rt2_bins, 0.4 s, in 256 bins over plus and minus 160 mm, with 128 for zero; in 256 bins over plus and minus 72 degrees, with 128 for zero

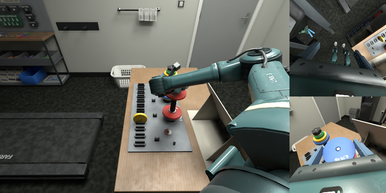R 484 -532 272, 29 -87 -40, -95 -31 -1, 95. L 547 179 496, 0 0 -100, 0 -100 0, 110. Base. Head -36 39. Camera 99 -51 658, 63 -46 -63, -59 -81 0

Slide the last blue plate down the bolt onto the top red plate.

0 128 127 102 128 128 128 57 128 128 128 128 128 128 0 128 128 128 128 128
